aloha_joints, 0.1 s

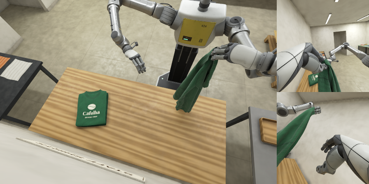R joints 127 104 -132 116 -143 -22 -116, 566 -289 500, 52 53 -67, 47 48 74, 59, tips 13 14 134, 25 89 136, 7 88 135, -12 89 131. L joints 88 34 -5 69 122 -98 5, 587 56 766, -48 -49 -72, -18 86 -47, 0, tips 17 -44 134, 27 -54 136, 6 -53 136, -11 -51 132. Torso joints 841. Base. Camera 1064 -110 1220, -42 -19 -89, -30 95 -6
[1.541, 0.588, -0.090, 1.206, 2.126, -1.711, 0.086, 0.00, 0.017, -0.044, 0.134, 0.027, -0.054, 0.136, 0.006, -0.053, 0.136, -0.011, -0.051, 0.132, 2.209, 1.807, -2.305, 2.017, -2.487, -0.378, -2.020, 0.57, 0.013, 0.014, 0.134, 0.025, 0.089, 0.136, 0.007, 0.088, 0.135, -0.012, 0.089, 0.131, 0.841, 0.000, 0.000, 0.000]

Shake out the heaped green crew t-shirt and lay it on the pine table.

[1.575, 0.550, -0.076, 1.107, 2.175, -1.805, 0.020, 0.00, 0.023, -0.086, 0.110, 0.018, -0.029, 0.123, 0.005, -0.040, 0.128, -0.011, -0.052, 0.132, 2.209, 1.807, -2.305, 2.017, -2.488, -0.379, -2.020, 0.57, 0.013, 0.014, 0.134, 0.024, 0.089, 0.136, 0.007, 0.088, 0.135, -0.012, 0.089, 0.131, 0.841, 0.000, 0.000, 0.000]
